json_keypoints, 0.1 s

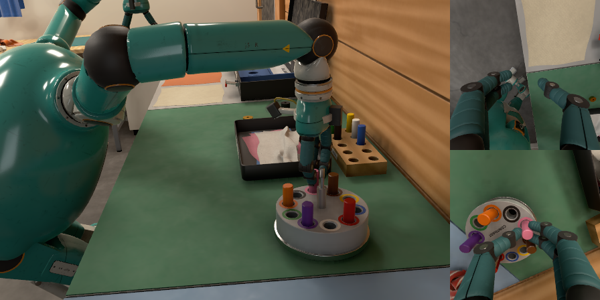R 324 -658 86, 4 1 -100, 89 45 4, 7, tips 0 -12 145, 12 13 146, -12 11 146. L 426 245 232, 1 0 -100, 71 -71 0, 42, tips 0 30 146, 12 -29 147, -12 -29 146. Base. Camera -164 -1115 433, 51 76 -40, 81 -58 -7
{"right": {"points": [319.4, -660.0, 206.2, 312.0, -664.5, 85.8, 336.1, -652.2, 86.9], "thumb": [0.0, -11.8, 144.8], "index": [11.5, 13.4, 146.0], "middle": [-11.5, 11.4, 146.0]}, "left": {"points": [425.1, 244.1, 352.4, 448.0, 222.8, 232.5, 404.2, 266.5, 232.3], "thumb": [0.0, 30.0, 145.5], "index": [11.5, -29.0, 146.7], "middle": [-11.5, -29.0, 146.5]}, "base": [0.0, 0.0, 0.000]}

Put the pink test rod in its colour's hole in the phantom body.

{"right": {"points": [319.3, -660.0, 203.1, 315.1, -662.9, 82.8, 332.9, -653.8, 83.6], "thumb": [0.0, -0.3, 139.8], "index": [11.5, 2.7, 142.0], "middle": [-11.5, 3.7, 142.9]}, "left": {"points": [425.1, 244.1, 352.4, 448.1, 222.7, 232.5, 404.1, 266.5, 232.3], "thumb": [0.0, 30.2, 145.5], "index": [11.5, -29.3, 146.7]}, "base": [0.0, 0.1, 0.000]}
